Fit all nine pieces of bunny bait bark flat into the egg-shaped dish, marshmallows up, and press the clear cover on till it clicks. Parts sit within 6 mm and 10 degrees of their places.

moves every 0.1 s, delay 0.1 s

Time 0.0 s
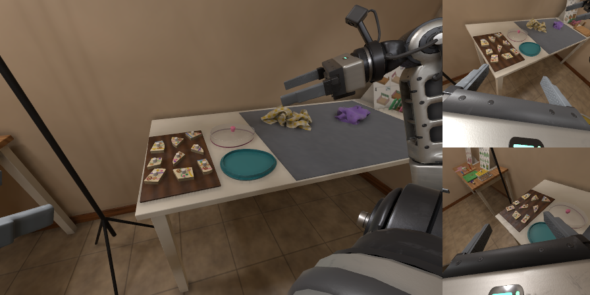C535 R540529347416544531535500594110e605566297 L447539284539546580590501456110e391565204 E463535

hold
R500497500 L500497500
R500490500e500490500 L500490500e500491500
R500482500e500482499 L500482500e500482499
R500477500e500477500 L500477500e500477500
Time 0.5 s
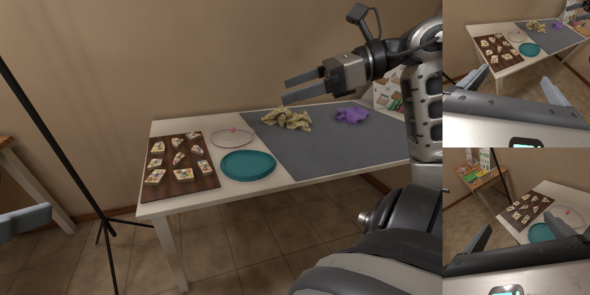C535 R534528347416544530533500594110e599567298 L441538283538546580590501457110e386566202 E463535

R500477500e500477501 L500477500e499477501
R500479500e500479500 L500479500e500479500
R500485500e499484498 L500485500e501484497
R500493500
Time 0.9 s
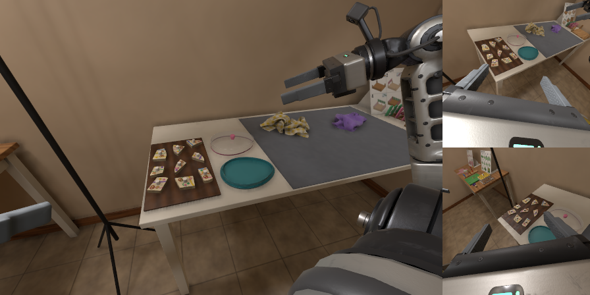C535 R533523349416544531535500594110e598562300 L439533286539546580590501456110e383560206 E463535

hold
L500500500
hold
hold
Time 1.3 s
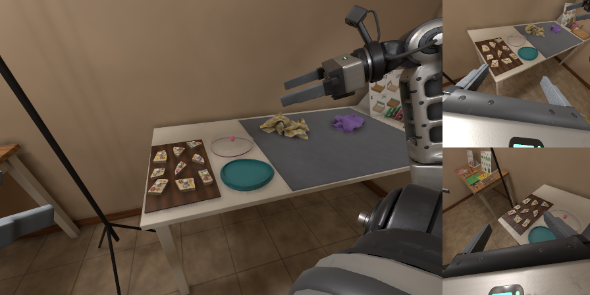C535 R535531344416544531534500594110e600569295 L442541281538546580590501456110e386567200 E463535

hold
B500500496
B500500490
B500500482
B500500474
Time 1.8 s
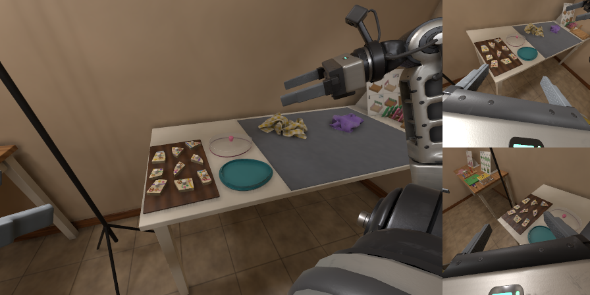C535 R535531344416544531535500594110e600569295 L442541282539546580590501456110e386567201 E463535

R501500500 B500500467
L501500500 B500500461
B500500454
B500500448
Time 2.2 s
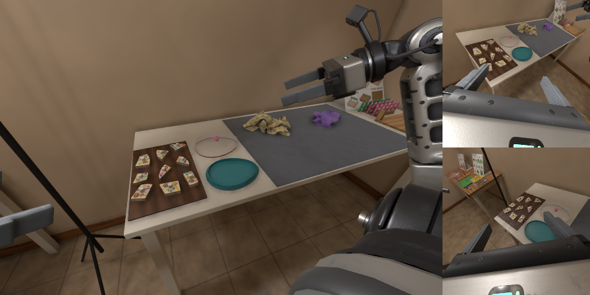C535 R534531345416544531534500594110e600568295 L440541283539546580590501456110e384567204 E463535

R501500500 L500500501 B500500442
B500500437
B500500432
B500500429
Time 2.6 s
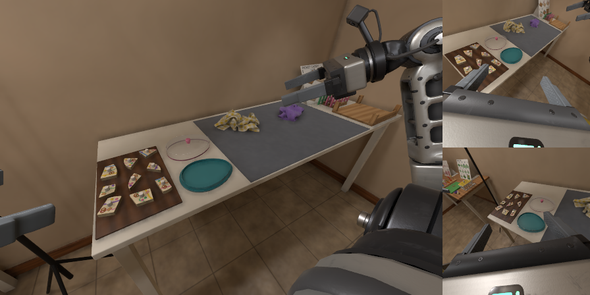C535 R538532345417544533537500593110e601570294 L443542284540546579589501454110e386568205 E463535

B500500425
B500500422
B500500420
B500500418
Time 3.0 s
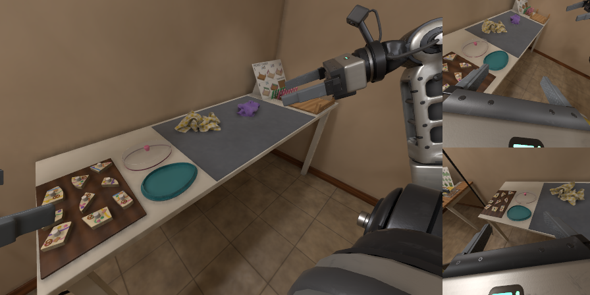C535 R541529347417544533537500593110e604567297 L446539287541546579589501454110e388565208 E463535

R500500499 B500500417
L501500500 B500500417
B500500418
B500500419
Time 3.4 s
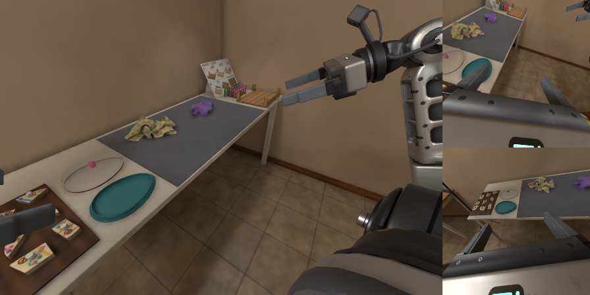C535 R536529346416544531534500594110e603567294 L443539284538546580590501456110e386565207 E463535

B500500421
B500500423
B500500427
B500500431
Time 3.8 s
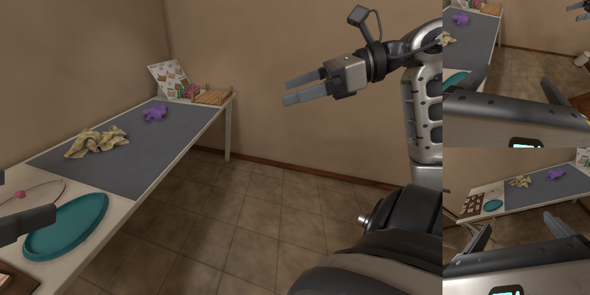C534 R535526347415544529533500595110e602564297 L443537283537546581591501458110e388563205 E463535

B500500435
B500500439
B500500445
L499500499 B500500451
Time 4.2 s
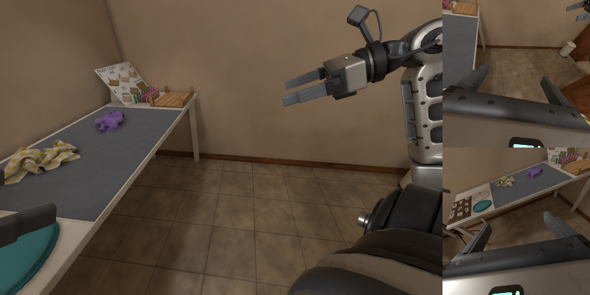C534 R536529347416544532535500594110e600567297 L442539285539546579589501455110e385565205 E463535

R499500501 B500500458
B500500464
B500500471
B500500478
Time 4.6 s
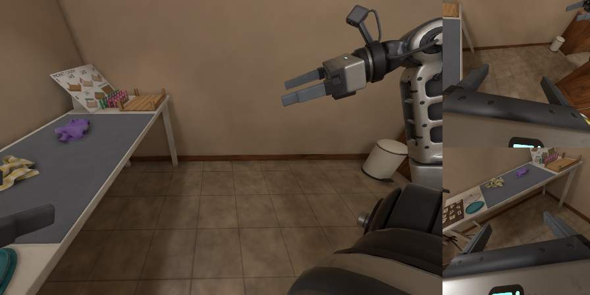C534 R535527349415544530533500594110e601565299 L443538285538546580590501457110e387564205 E463535

B500500486
R498500500 B500500493
B503500499
B511500500
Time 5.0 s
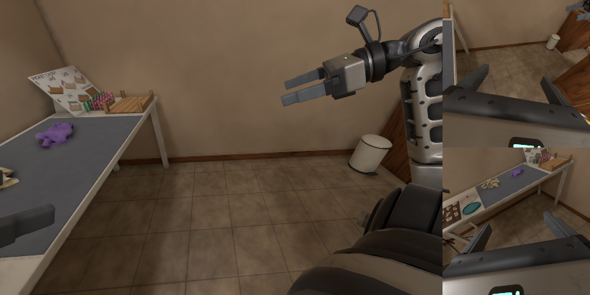C535 R536529348416544531534500594110e601567299 L443539285539546580590501456110e388565204 E463535

L499500500 B522500500
B532500500
B541500500
B549500499
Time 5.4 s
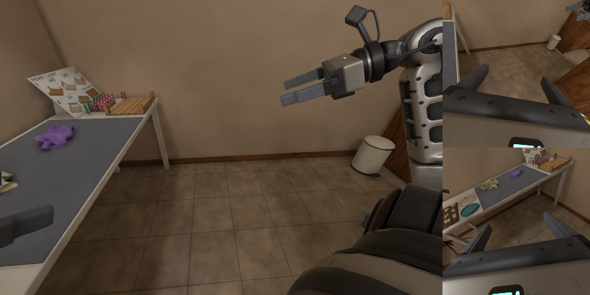C535 R534529345416544531534500594110e598567298 L441539281538546580590501456110e384565202 E463535

B556500499
B561500499
R500500500 B564500500
B566500500
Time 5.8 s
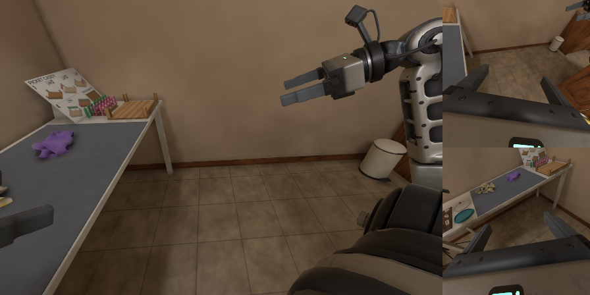C535 R532532349415544529533500595110e598570301 L441542284537546581591501458110e386568202 E463535

R500500500 B567500499
B565500499
B562500499
B558500500
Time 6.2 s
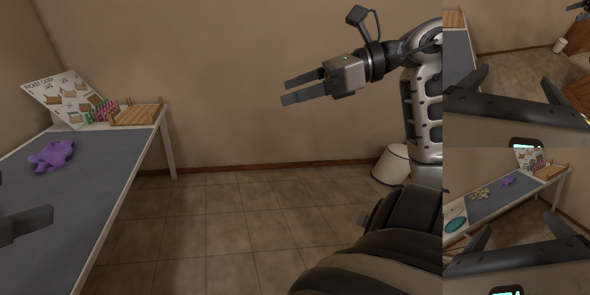C534 R531529348416544531534500594110e596567299 L438539285538546580590501456110e382565204 E463535

B552500500
B545500500
B537500499
B528500499
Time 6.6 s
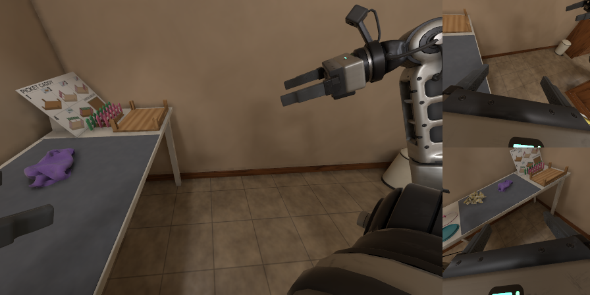C535 R535530347416545530534500594110e600568298 L442540284538546580590501456110e386566203 E463535

B517500500
B507500501
B501500504
B499500510
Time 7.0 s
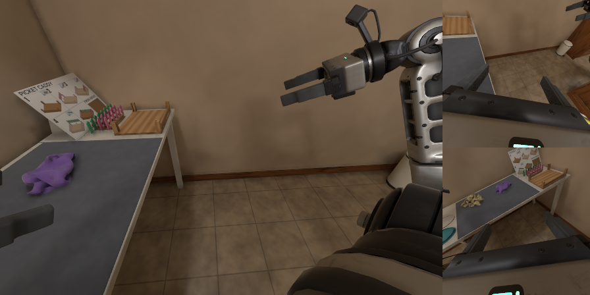C535 R534530346416545530534500594110e599568297 L441540283538546580590501456110e386566201 E463535

B500500519
B501500528
R499500500 L499500500 B501500536
R499500500 B500500543
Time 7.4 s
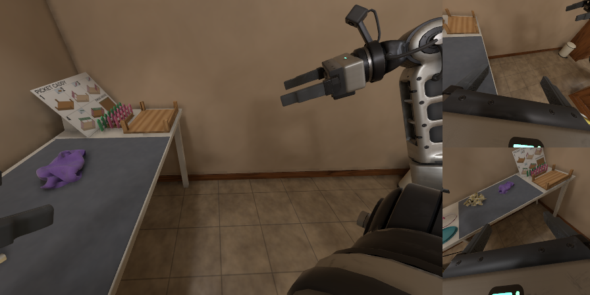C535 R532532348415544529533500594110e598570300 L440542283537546581591501457110e386568201 E463535

B500500550
B500500557
B500500563
R499500500 B500500568
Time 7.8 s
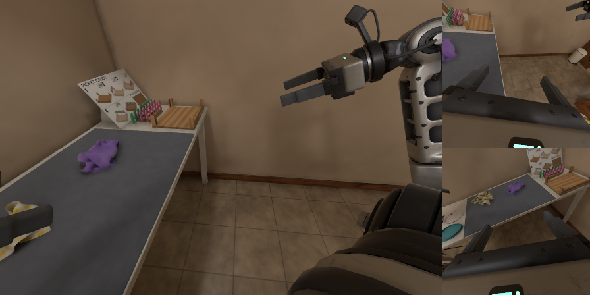C535 R535531345416544532535500594110e598569298 L442541283539546580589501455110e386568200 E463535

B500500572
B500500576
B500500579
R500500500 L499500499 B500500580
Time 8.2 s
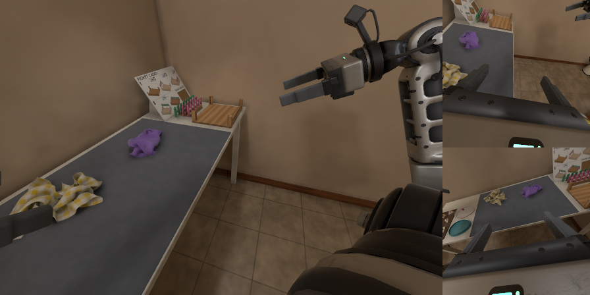C534 R527528349415544528531500595110e594565302 L436538283536546581591501459110e383564200 E463535

B500500581
L500500500 B500500582
B500500581
B500500579
